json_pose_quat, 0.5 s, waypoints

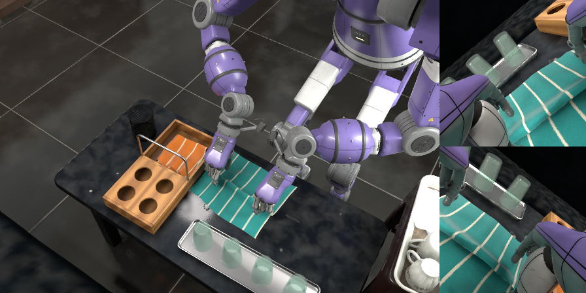R 404 -171 464, 0 0 -100, 100 9 0, 31, tips 15 15 124, 15 79 126, 7 44 74, -10 40 66. L 409 -11 465, 0 0 -100, -100 5 0, 31, tips 15 -15 125, 15 -78 125, 6 -44 74, -10 -40 66. Base. Camera 958 252 1485, -49 -38 -79, -61 79 0
{"right": {"position": [0.404, -0.171, 0.464], "rotation": [0.001, 0.675, 0.738, 0.000], "gripper": 0.031, "thumb": [0.015, 0.015, 0.124], "index": [0.015, 0.079, 0.126], "middle": [0.007, 0.044, 0.074], "ring": [-0.010, 0.040, 0.066]}, "left": {"position": [0.409, -0.011, 0.465], "rotation": [0.000, 0.688, -0.726, 0.003], "gripper": 0.031, "thumb": [0.015, -0.015, 0.125], "index": [0.015, -0.078, 0.125], "middle": [0.006, -0.044, 0.074], "ring": [-0.010, -0.040, 0.066]}, "base": [0.000, 0.000, 0.000]}

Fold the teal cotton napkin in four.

{"right": {"position": [0.404, -0.171, 0.453], "rotation": [0.001, 0.674, 0.738, 0.000]}, "left": {"position": [0.409, -0.011, 0.453], "rotation": [0.001, 0.687, -0.727, 0.002]}}
